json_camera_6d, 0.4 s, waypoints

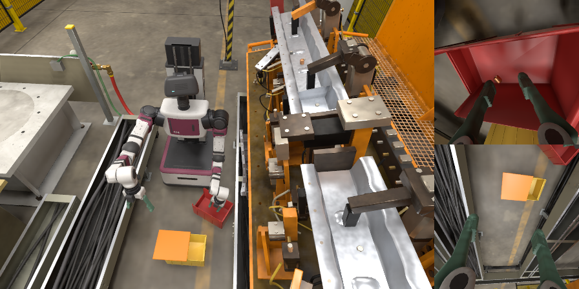R -356 290 1153, 7 79 61, 97 8 -22, 100. L -18 417 1648, -26 60 75, 87 48 -8, 44. Camera 1620, 1 -65 -76
{"right": {"position": [-0.356, 0.290, 1.153], "rotation": [0.226, -0.606, 0.763, 0.971, 0.080, -0.223], "gripper": 0.100}, "left": {"position": [-0.018, 0.417, 1.648], "rotation": [0.409, -0.639, 0.651, 0.874, 0.480, -0.077], "gripper": 0.044}}

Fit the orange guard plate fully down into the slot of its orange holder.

{"right": {"position": [-0.356, 0.290, 1.153], "rotation": [0.226, -0.606, 0.763, 0.971, 0.081, -0.223], "gripper": 0.100}, "left": {"position": [-0.018, 0.410, 1.639], "rotation": [0.409, -0.639, 0.651, 0.874, 0.480, -0.077], "gripper": 0.044}}
